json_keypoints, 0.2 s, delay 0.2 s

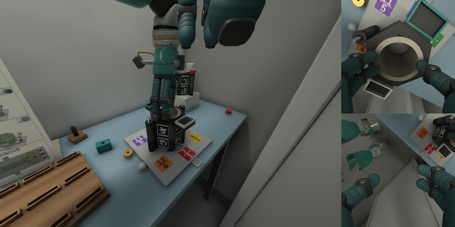R 277 -67 290, -1 -1 -100, 96 -28 0, 53, tips 0 -35 145, 12 35 147, -12 34 146. L 477 -83 128, -1 -1 -100, 86 -51 -1, 55, tips 0 35 145, 12 -37 146, -12 -37 146. Base. Head -14 30. Camera 196 -22 274, 84 -21 -50, -24 -97 0
{"right": {"points": [277.8, -66.5, 410.5, 242.3, -57.1, 290.6, 311.9, -77.8, 290.4], "thumb": [0.0, -35.2, 145.0], "index": [11.5, 34.6, 146.9], "middle": [-11.5, 34.4, 146.5]}, "left": {"points": [478.3, -82.7, 248.3, 508.9, -102.2, 128.0, 444.5, -64.5, 128.7], "thumb": [0.0, 34.9, 145.0], "index": [11.5, -36.9, 146.2], "middle": [-11.5, -36.6, 146.5]}, "base": [0.0, 0.0, 0.000], "head": [-0.244, 0.523]}

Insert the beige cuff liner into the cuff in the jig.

{"right": {"points": [277.7, -66.6, 410.6, 241.9, -57.1, 290.7, 312.2, -78.0, 290.5], "thumb": [0.0, -35.1, 145.1], "index": [11.5, 34.9, 147.0], "middle": [-11.5, 35.0, 146.5]}, "left": {"points": [478.2, -82.7, 248.3, 513.4, -104.9, 128.0, 440.0, -61.9, 128.6], "thumb": [0.0, 41.9, 145.5], "index": [11.5, -39.3, 146.4], "middle": [-11.5, -39.6, 146.5]}, "head": [-0.246, 0.523]}
